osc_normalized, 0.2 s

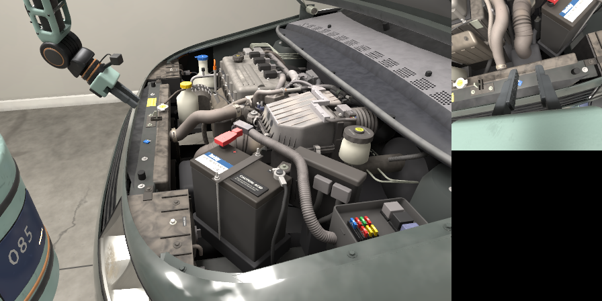R 284 498 873, 71 -4 -70, -6 -100 -1, 28. Camera 414 -361 1240, 11 84 -53, 99 -15 -2

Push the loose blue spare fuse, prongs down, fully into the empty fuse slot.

[-0.036, 0.041, -0.065, -0.003, -0.027, 0.381, 0.30]
